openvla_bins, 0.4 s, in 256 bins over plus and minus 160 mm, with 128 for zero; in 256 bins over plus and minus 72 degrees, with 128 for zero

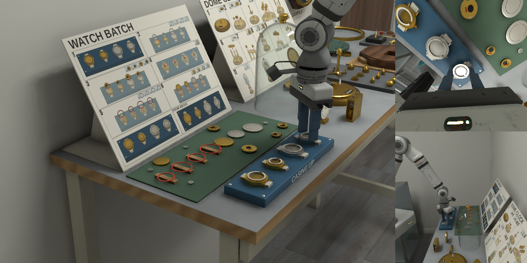R 247 -1 1255, 2 91 41, -30 -38 87, 38. Camera 565, -1 -91 -41

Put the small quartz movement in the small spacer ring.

117 104 152 128 94 113 74
